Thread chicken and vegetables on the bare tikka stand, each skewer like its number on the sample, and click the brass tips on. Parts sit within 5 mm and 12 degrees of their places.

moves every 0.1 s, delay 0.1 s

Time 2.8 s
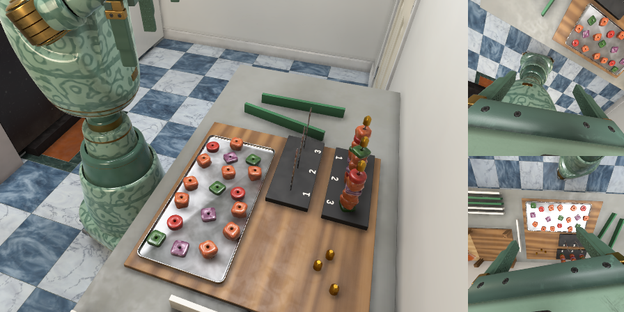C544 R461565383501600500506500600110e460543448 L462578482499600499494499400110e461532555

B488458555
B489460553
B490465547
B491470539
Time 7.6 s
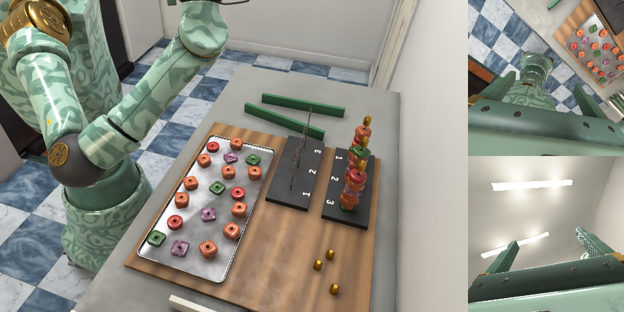C544 R486518418504418557552550569110e432603357 L458578477500600499517499401110e439532547

R535552532459538497500e470443477
R536558518456539493500e469442483
R533565504454536492500e467441488
R528569491455530495500e469441495
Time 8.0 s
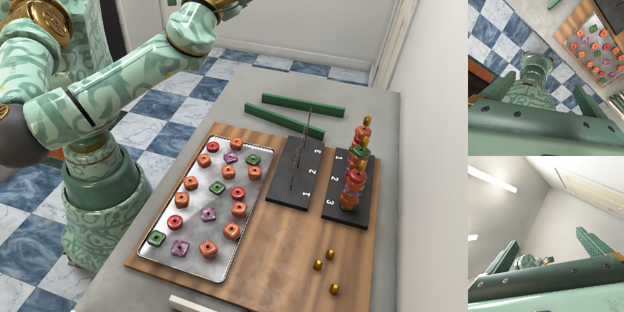C544 R500541429540459582574568498110e419582347 L458578477499600499517500401110e439532547

R521572478458526500500e469446500
R513574468462522506500
R503573458466521511500
R493569451471520514500
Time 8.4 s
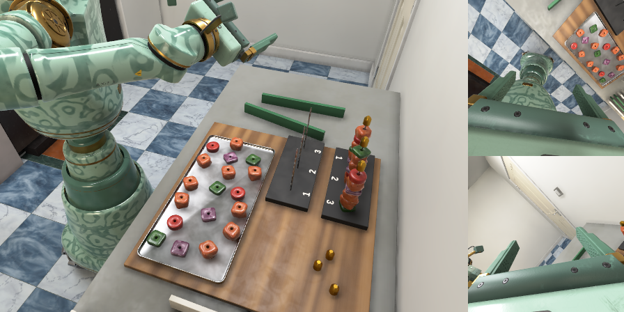C544 R508571418569507572560550438110e407560347 L458578477499600499517500401110e439532547

R485563446475520516500
R478555443478520516500
R472547442481519515500
R468538443483519514500
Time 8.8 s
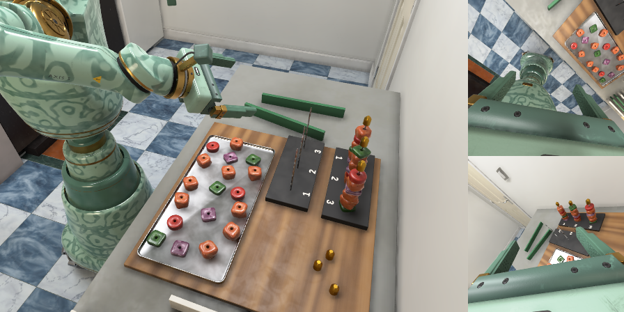C544 R500596395580544541528533410110e396543352 L458578477499600499517499401110e439532547

R465530447485518512500
R464523451487517511500
R465517457489515510500
R467513462490514508500
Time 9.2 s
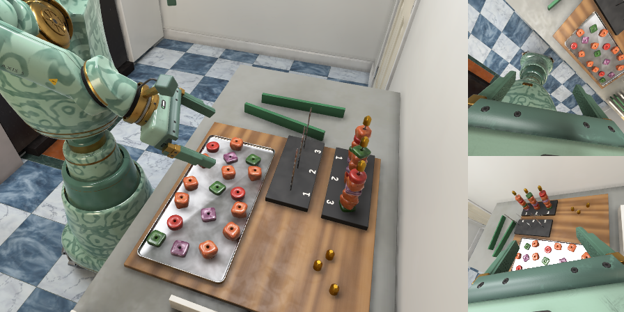C544 R485608373578562510500516401110e386532360 L458578477499600499517499401110e439532547

R470509468491512507500
R473506473493510506500
R478504480495508505500
R483503485496507503500
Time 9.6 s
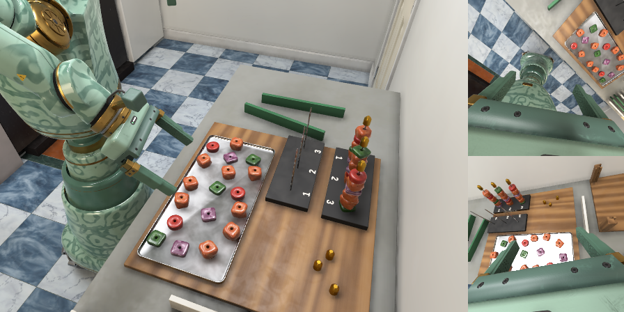C544 R473611360571569490482504402110e381525367 L458578477500600499517499401110e439532547

R488502489497505502500
R493500494
R497500498499501501500
R499500500
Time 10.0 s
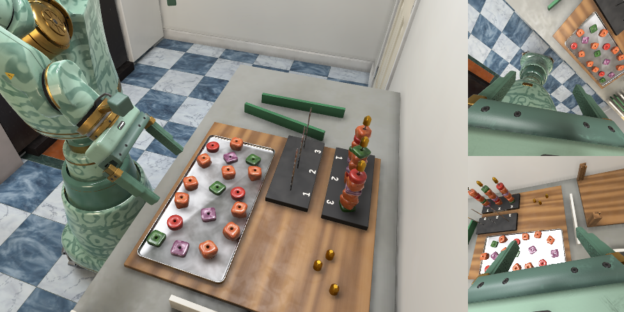C544 R468612356569571484477500403110e379523369 L458578477500600499517500401110e439532547

hold
hold
R500511500501500500460
R500523501501500500460
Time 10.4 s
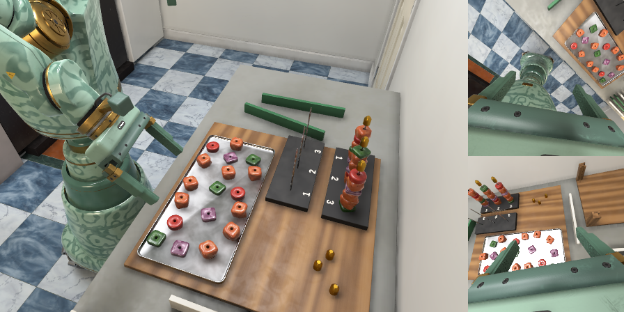C544 R468612356569571483476500403109e379523370 L458578477500600499517499401110e439532547

R500534501500500499460
R500539500500500499478
R500544501500501500500
R500547501
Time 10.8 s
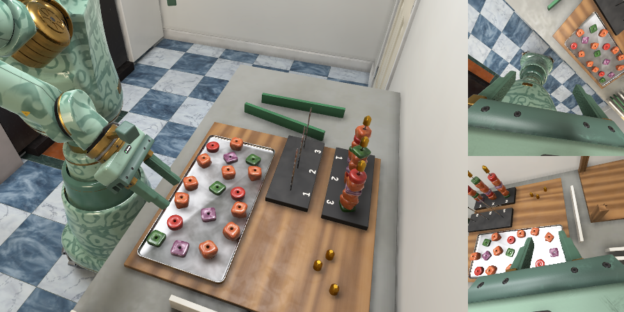C544 R469627356569570484476501403048e380536359 L458578477500600499517499401110e439532547

R501548502
R500548501500501500500
R499547501
R499545501
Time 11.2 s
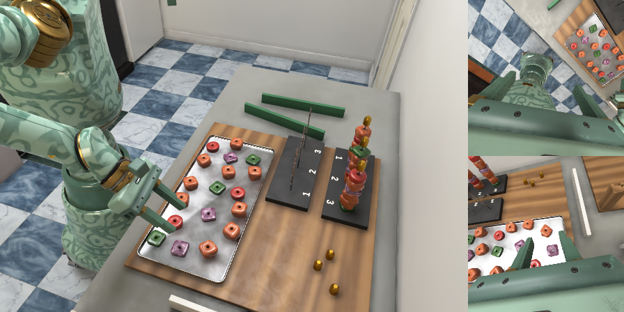C544 R469648356569571483475501403048e385554349 L458578477500600499517499401110e439532547

R500540501
R500533501
R500519501
R499507500
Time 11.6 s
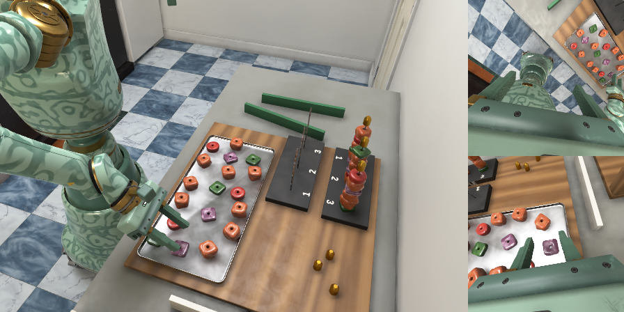C544 R469664357569571483475501403048e392567345 L458578477500600499517499401110e439532547

hold
R499499500
hold
hold
R499510499500501500500
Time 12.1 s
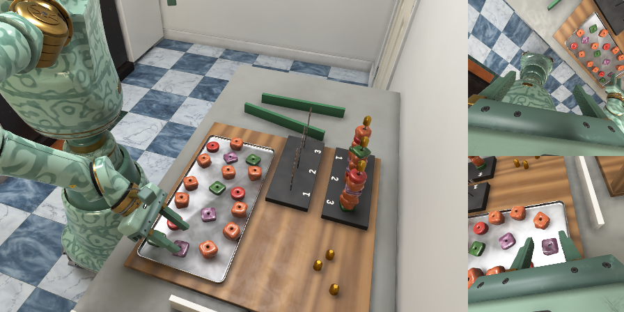C544 R469664357569571483475500403048e393568345 L458578477500600499517499401110e439532547

R498520499e509514498
R499522499e510515498
R500517499
R500510500
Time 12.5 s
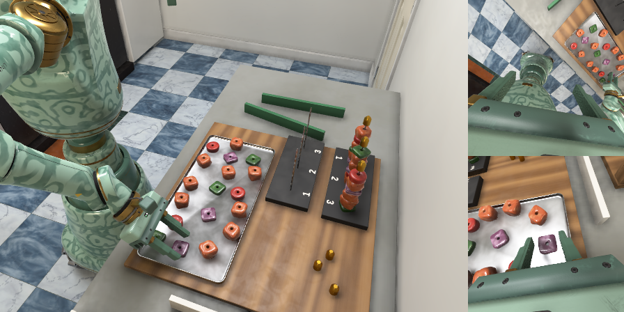C544 R469671356568571482474501403048e396573344 L458578477500600499517499401110e439532547

hold
hold
R499499500500500500485
hold
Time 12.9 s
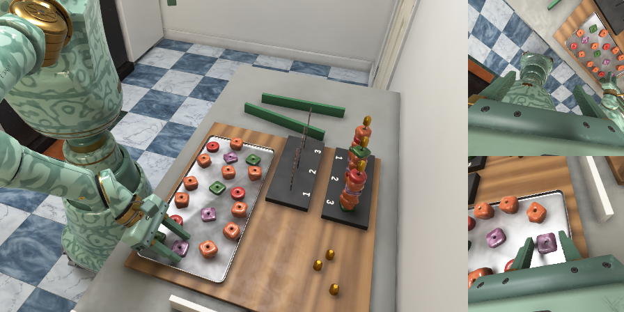C544 R469673356568571482474500403046e398574344 L458578477500600499517499401110e439532547

hold
hold
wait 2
R505488503
R511476507
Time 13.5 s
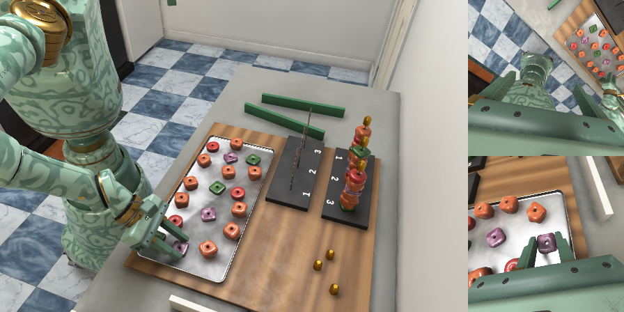C544 R469673356568571482474500403035e398574344 L458578477500600499517499401110e439532547

R519469514500501500500
R527466519500502500500
R534467523500502500500
R537468525500502500500
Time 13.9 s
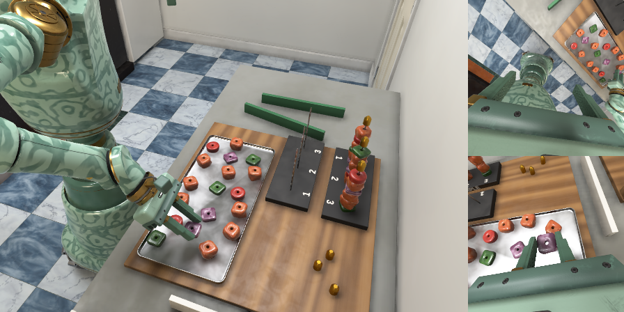C544 R478660362568571481472500404035e397571344 L458578477500600499517500401110e439532547

R538469526
R539470527500502500500
R540471527
R540472527500502500500
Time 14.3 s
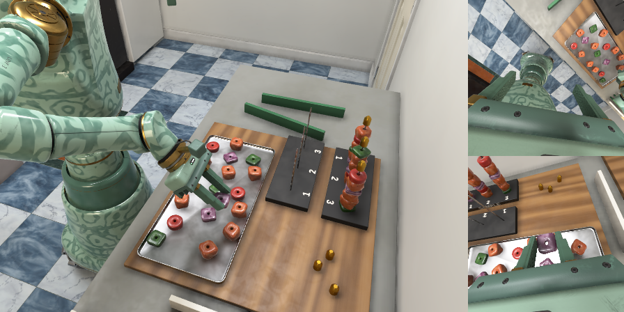C544 R494647373567571479470500405035e406574344 L458578477500600499517500401110e439532547

R540473527500502500500
R540475528500502499500
R540477527500502499500
R539479526e542512519
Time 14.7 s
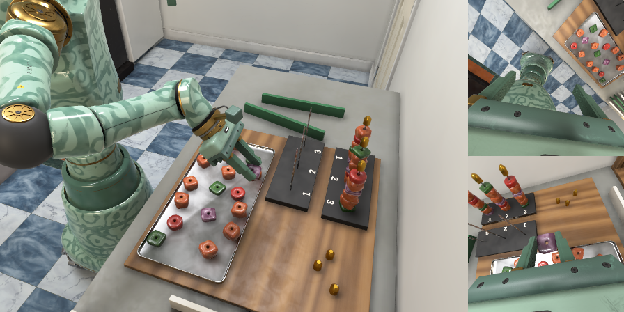C544 R512637384567571477468500405035e421582348 L458578477500600499517500401110e439532547

R534484523500502500500
R527490519
R515496511
R505498504
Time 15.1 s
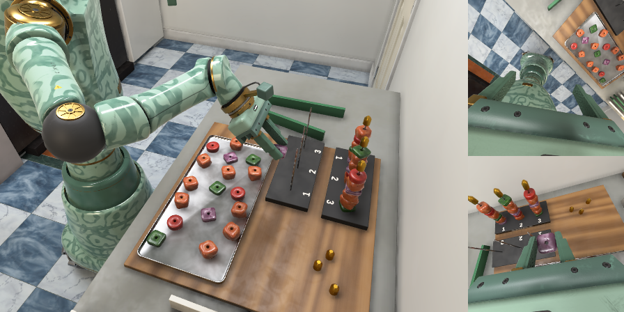C544 R525631393566571476466500406035e436587355 L458578477500600499517500401110e439532547

hold
R499499500
hold
hold
R507500504
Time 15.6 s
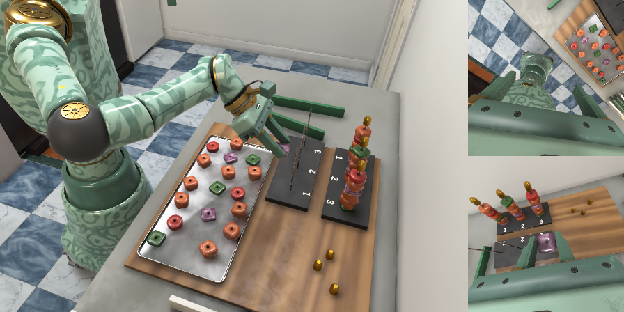C544 R525631393566571476466500406035e438587356 L458578477500600499517499401110e439532547

R515501509
R522502513
R524502513
R517501509
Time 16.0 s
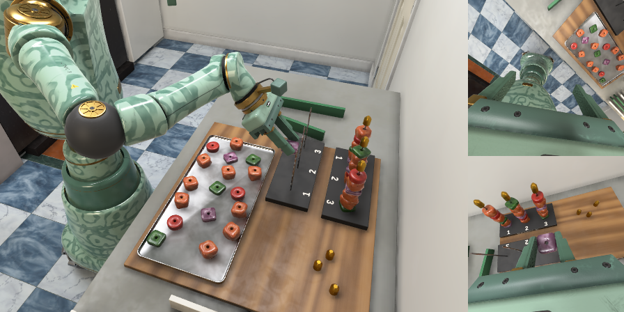C544 R532632396566571476465500406035e443589360 L458578477500600499517500401110e439532547

R508500505
R501503502
R499508500
R499514500
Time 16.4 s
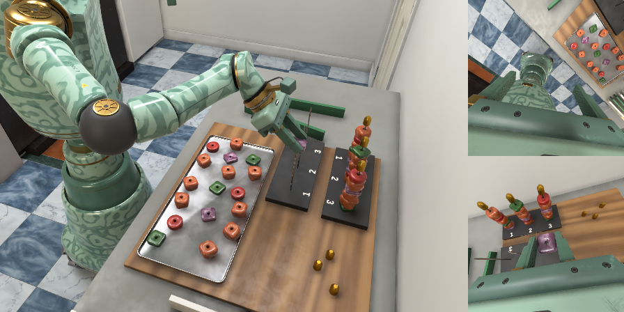C544 R536633398566571476466500406035e447590363 L458578477500600499517499401110e439532547

R500518500
R499526500
R499532500
R499535501
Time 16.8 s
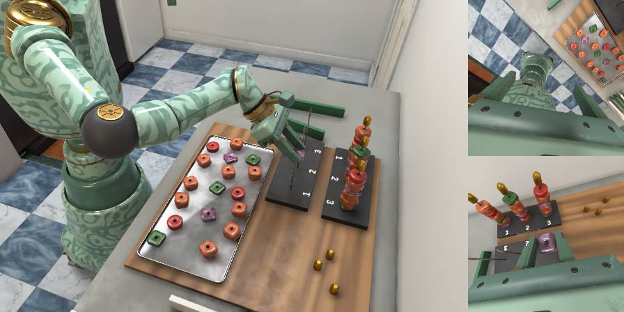C544 R536642398566571476465500406035e446593364 L458578477500600499517499401110e439532547

R499534501
R499533500
R499533500
R499534500
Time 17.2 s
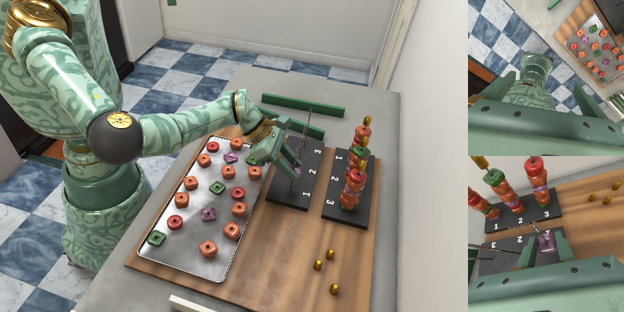C544 R536657398566571476465500406035e447599366 L458578477500600499517499401110e439532547

R499532500
R499524501
R499515501
R499507501
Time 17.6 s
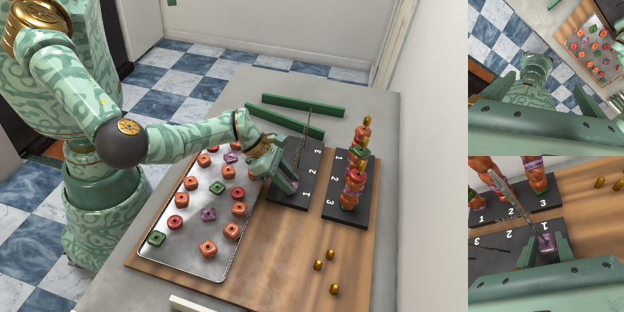C544 R536669398566571476466500406035e447604368 L458578477500600499517499401110e439532547

R499502500
hold
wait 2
R499499500500500500511
hold
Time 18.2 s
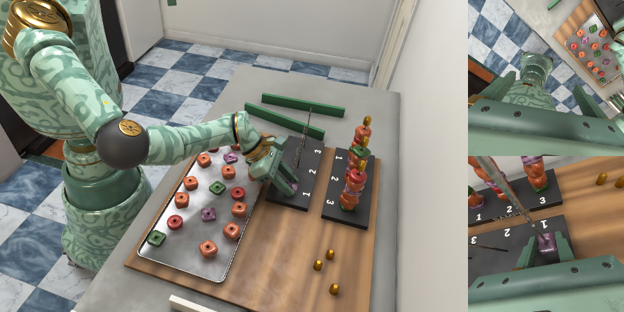C544 R536670398566571476466500406035e448605369 L458578477500600499517499401110e439532547

hold
hold
R498499500
R489495502
R477491503500501500500
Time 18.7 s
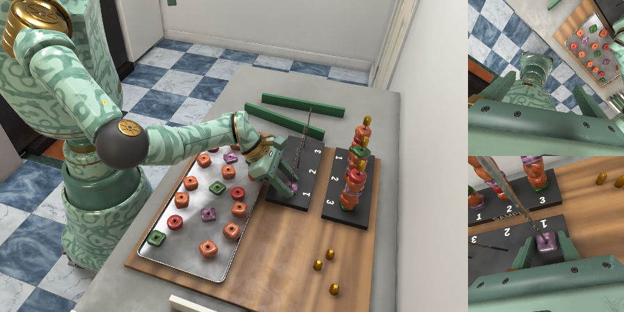C544 R535670398566571476466500406046e447605369 L458578477500600499517499401110e439532547

R466489499501502500500
R461489490500503500500
R459490479500504500500
R461492470500504500500
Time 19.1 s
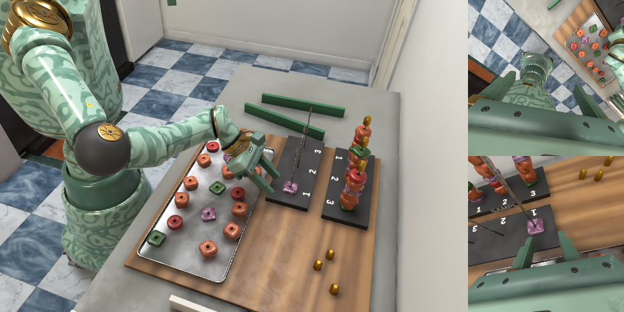C544 R521665397566571474463500407046e441602362 L458578477499600499517499401110e439532547

R464495463500504500500
R468497460500504500500
R471498457500504500500
R475498458500503500500
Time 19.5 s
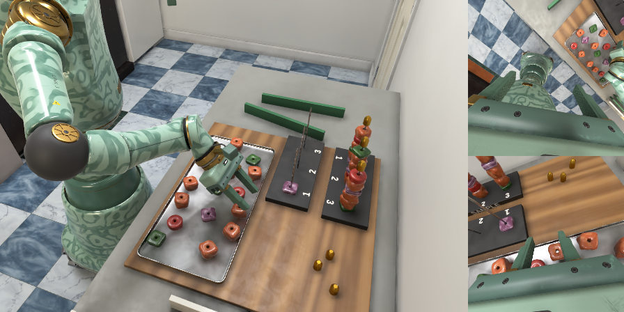C544 R507663382564570470458501409046e428594352 L458578477499600499517499401110e439532547

R479499461500503501500
R484500468500503501500
R491500481
hold
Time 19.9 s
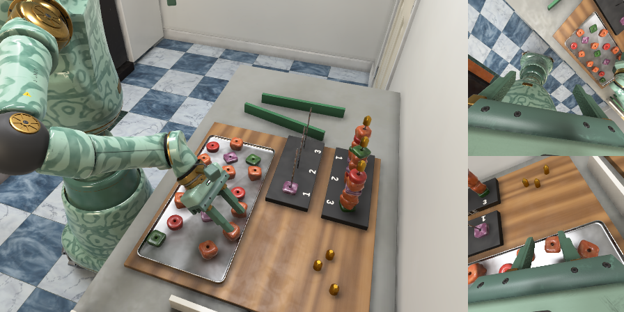C544 R498663367563571468454501411046e418585347 L458578477500600499517499401110e439532547

hold
R500500500
R500501500
R500511500499501500500
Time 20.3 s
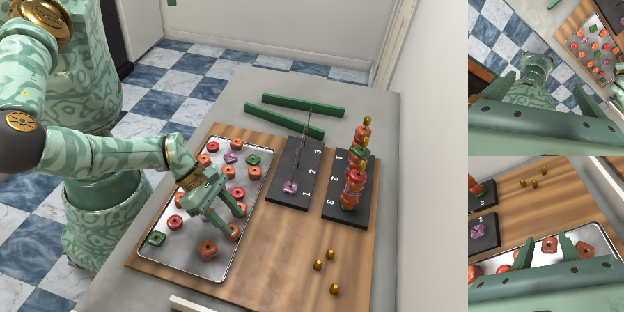C544 R498663366563571468454500411046e417584347 L458578477500600499517499401110e439532547

R500520500499502500500
R500522501
R500517500
R499510500
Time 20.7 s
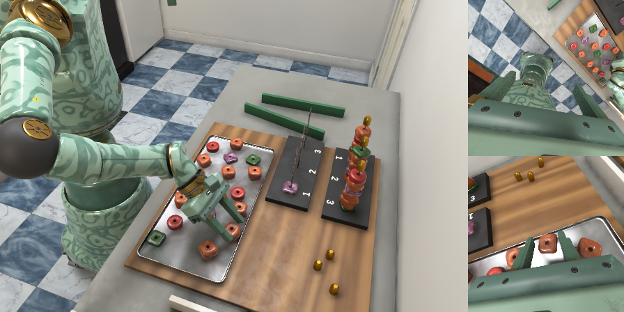C544 R498671366562571466452500412046e420588348 L458578477500600499517500401110e439532547

hold
hold
R499499500500500500486
hold
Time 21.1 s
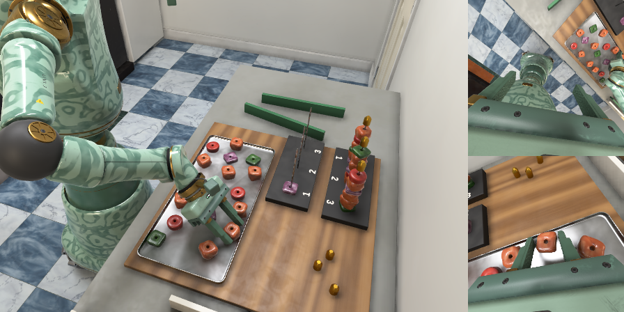C544 R498673366562571466452500412046e421589348 L458578477500600499517499401110e439532547

hold
R500499501
R500499501500500500497
hold
hold
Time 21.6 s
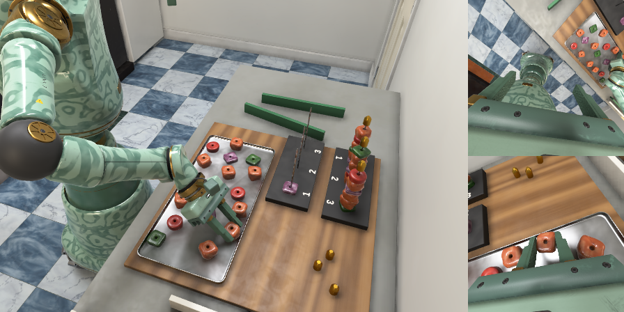C544 R498672366562571466452500412033e420589348 L458578477500600499517499401110e439532547

hold
R503487502
R506474505500499499500
R512463511500498499500
R518460516500497500500
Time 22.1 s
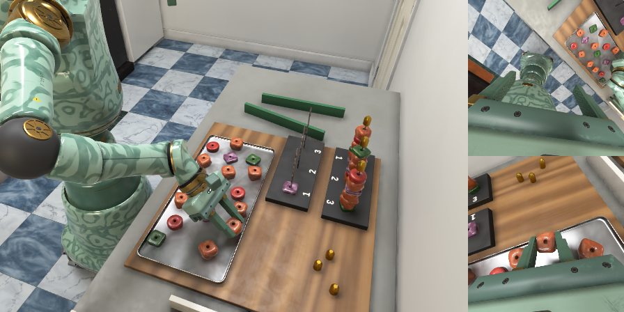C544 R499667367562571466453500412033e420587348 L458578477500600499517500401110e439532547

R523458520500497500500
R526458523500497500500
R528460525500497500500
R530462527500496500500e523504510
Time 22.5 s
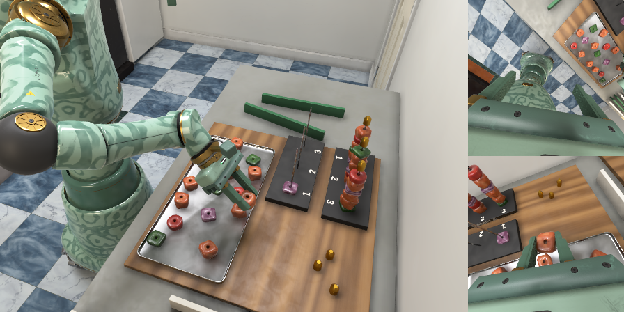C544 R508651375564571469456500410033e422586348 L458578477500600499517500401110e439532547

R532465528500496500500e528503513
R533468529500496499500
R534474530500497499500
R534479530500497500500
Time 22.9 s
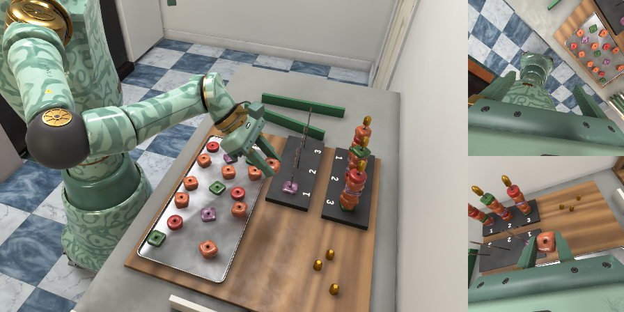C544 R522636386565571473461500408033e433588353 L458578477500600499517500401110e439532547

R530487528500497500500
R524493523
R514497513500499499500
hold
